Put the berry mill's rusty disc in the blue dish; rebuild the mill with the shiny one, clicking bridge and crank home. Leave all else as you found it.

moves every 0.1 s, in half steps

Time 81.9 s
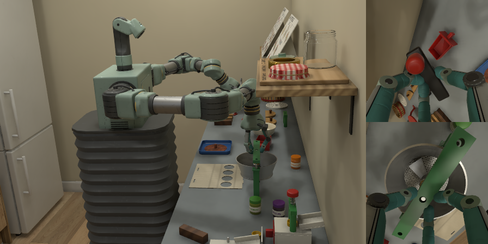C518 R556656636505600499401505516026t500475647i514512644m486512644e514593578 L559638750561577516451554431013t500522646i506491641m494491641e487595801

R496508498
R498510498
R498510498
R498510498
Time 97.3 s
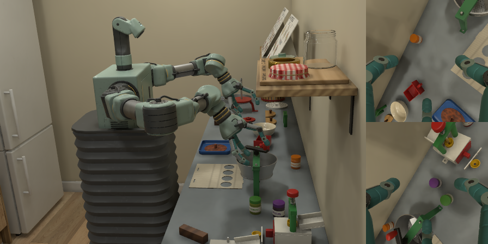C518 R547637584560579485422562509095t500445646i548528647m452527647e474587534 L556630697554584490445526421099t500557647i550471647m450471647e520594769

L520482576502498478500
L513488547502498486500
hold
hold
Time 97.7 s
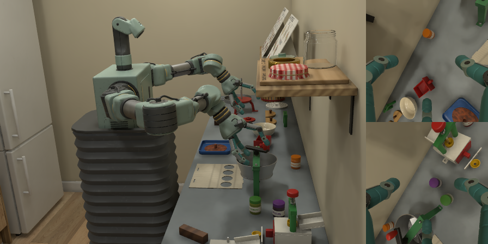C518 R547637584560578484422562509095t500445646i548528647m452527647e474587534 L558629705561579492448532421099t500557647i550471647m450471647e513594778

hold
hold
hold
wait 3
L498498498
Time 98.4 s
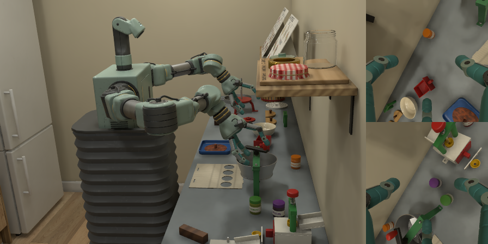C518 R547637584560578484422562509095t500445646i548528647m452527647e474587534 L558629705561579492448532421099t500557647i550471647m450471647e513594778

hold
hold
hold
hold
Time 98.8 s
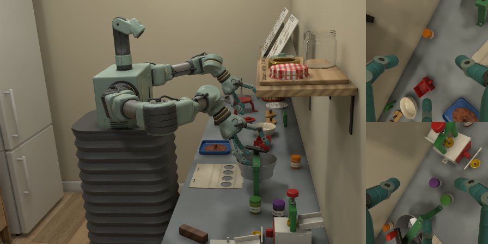C518 R547637584560578484422562509095t500445646i548528647m452527647e474587534 L558629704561579492448532421099t500557647i550471647m450471647e514594778

hold
hold
hold
hold
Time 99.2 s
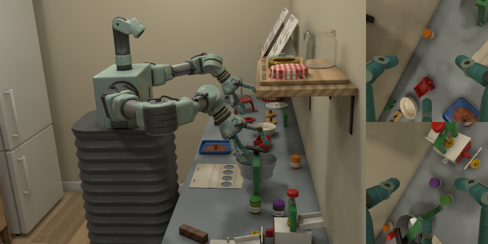C518 R547637584560578484422562509095t500445646i548528647m452527647e474587534 L558629704561579492448532421099t500557647i550471647m450471647e514594778

done
